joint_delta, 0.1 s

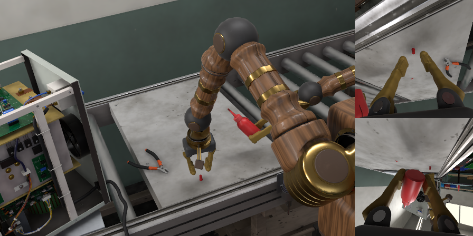R joints 88 18 71 89 77 18 -162, 531 100 91, 30 74 -60, -90 44 9, 38. L joints 128 2 -10 104 44 -15 -57, 502 302 57, 23 -4 -97, 15 99 0, 30. Torso joints 328. Camera -462 639 876, 81 -24 -53, -35 -93 -11

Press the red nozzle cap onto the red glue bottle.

R500500500499498500502486 L479511511490501517494500
